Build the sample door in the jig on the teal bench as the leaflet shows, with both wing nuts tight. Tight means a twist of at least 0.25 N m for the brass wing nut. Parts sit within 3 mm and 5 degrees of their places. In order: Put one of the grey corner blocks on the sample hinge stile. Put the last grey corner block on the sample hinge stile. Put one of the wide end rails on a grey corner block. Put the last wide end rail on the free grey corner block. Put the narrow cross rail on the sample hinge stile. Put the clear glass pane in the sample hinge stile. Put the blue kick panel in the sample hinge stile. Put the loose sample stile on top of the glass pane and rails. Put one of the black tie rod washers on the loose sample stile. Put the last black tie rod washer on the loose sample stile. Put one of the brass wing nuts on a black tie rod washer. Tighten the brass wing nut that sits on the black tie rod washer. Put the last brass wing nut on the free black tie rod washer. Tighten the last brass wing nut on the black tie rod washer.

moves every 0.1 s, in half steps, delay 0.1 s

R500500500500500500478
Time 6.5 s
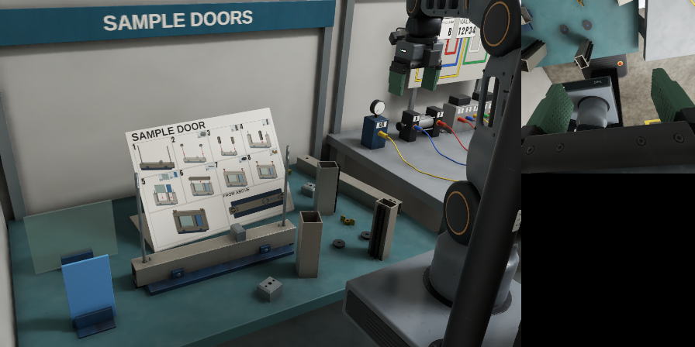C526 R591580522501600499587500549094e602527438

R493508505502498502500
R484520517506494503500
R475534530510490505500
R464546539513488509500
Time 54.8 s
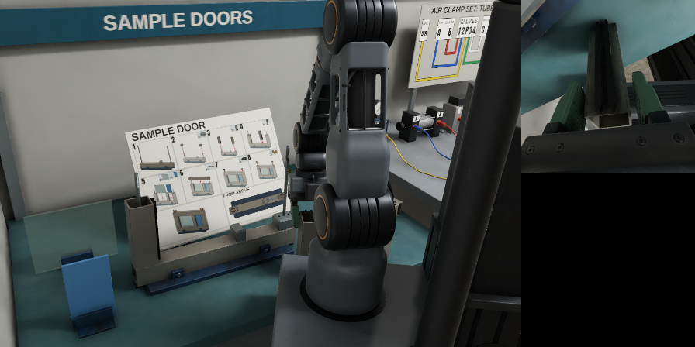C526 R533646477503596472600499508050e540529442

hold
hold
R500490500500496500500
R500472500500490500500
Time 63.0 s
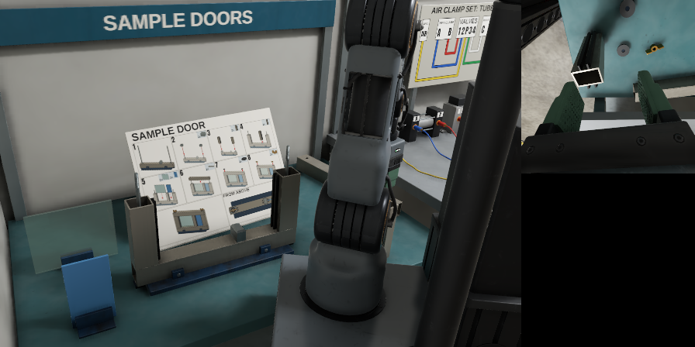C526 R574629494501600501436500577066e547527432

R532532483
R513530493498500500500
R502520498
hold
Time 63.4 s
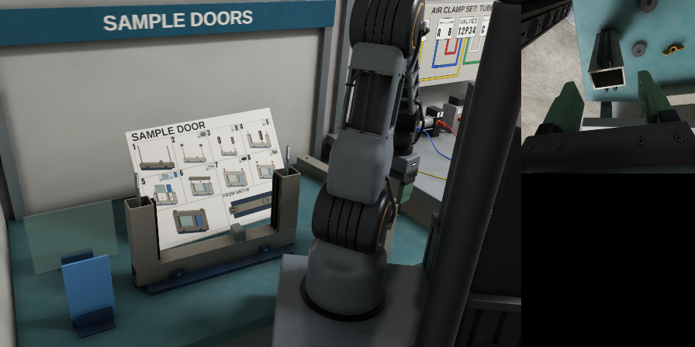C526 R579634492500600499435500576066e549528435

hold
hold
R500512500
R500524498
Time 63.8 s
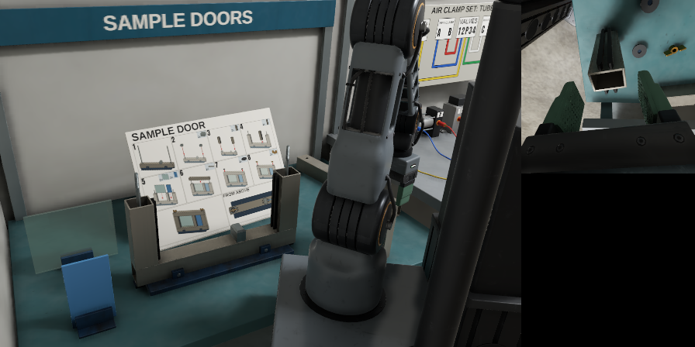C526 R579635492500600499435501576066e550528436

R500538500
R500544500
R500540500
R500530500
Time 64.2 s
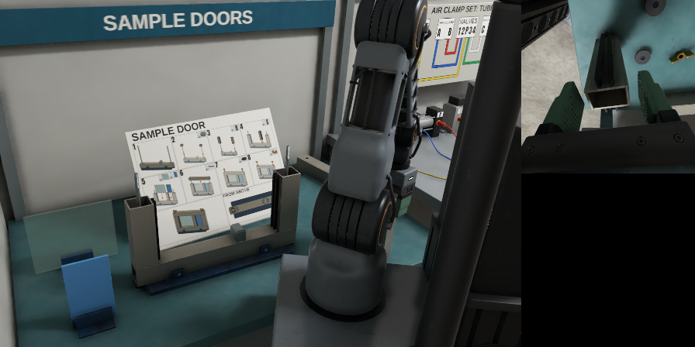C526 R578643492500600499435501576066e552529441

R500516500
hold
hold
R500498498500500500462
hold
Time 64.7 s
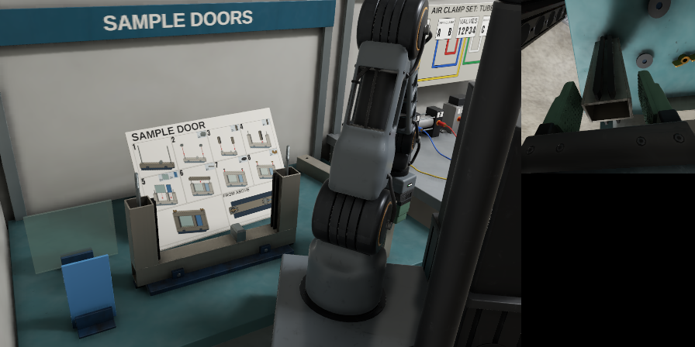C526 R579646492500600499435501576066e554530444

R500500500
hold
hold
hold
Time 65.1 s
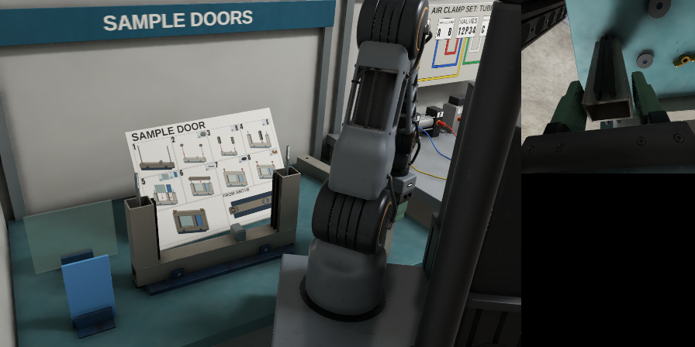C526 R579646492500600499435501576044e554530444

hold
hold
R500496500
R500480500
R498460500500502500500
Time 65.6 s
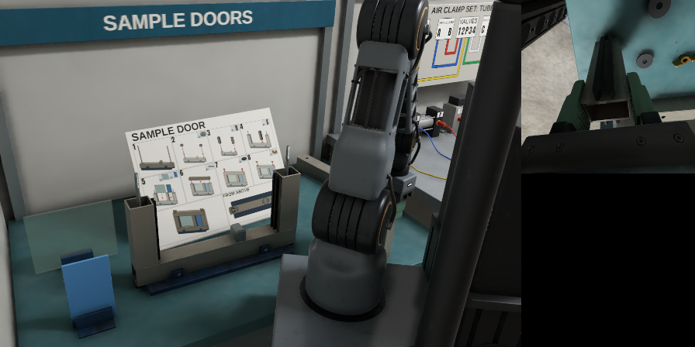C526 R579645492500600499435501576044e554530444

R492436497500504500500
R484418494500504500500
R463408484500506500500
R442408476500506500500
